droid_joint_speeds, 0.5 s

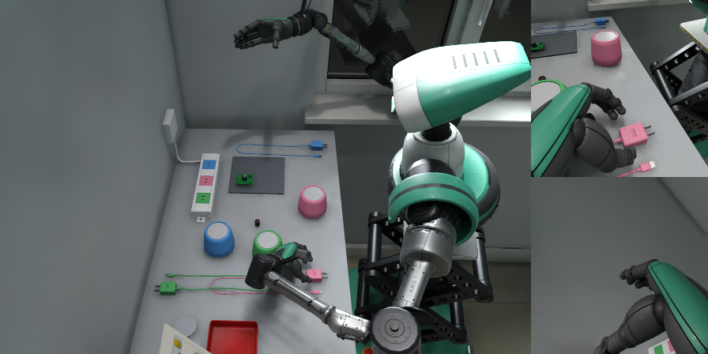R joints 61 65 -17 108 -80 43 -103, 552 -210 1289, 21 98 -4, 98 -21 0, 96, tips 15 -12 123, 21 106 124, 4 106 125, -13 107 122, -28 104 102. L joints 60 79 -62 109 130 -82 -44, 324 243 891, -57 -13 -82, -21 98 0, 48, tips 15 -16 124, 24 -78 125, 7 -79 125, -10 -40 66, -22 -39 59. Torso joints 217. Base. Camera 275 967 1962, 15 -69 -71, -98 -20 -1

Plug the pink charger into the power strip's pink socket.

[0.00, 0.00, 0.00, 0.00, 0.00, 0.00, 0.00, 0.00, 0.000, 0.000, 0.000, 0.000, 0.000, 0.000, 0.000, 0.000, 0.000, 0.000, 0.000, 0.000, 0.000, 0.000, 0.000, -0.10, 0.04, -0.05, 0.06, -0.04, 0.12, -0.07, 0.50, 0.000, 0.000, 0.000, 0.000, 0.000, 0.000, 0.000, 0.000, 0.000, 0.000, 0.000, 0.000, 0.000, 0.000, 0.000, 0.000, 0.000, 0.000, 0.000]
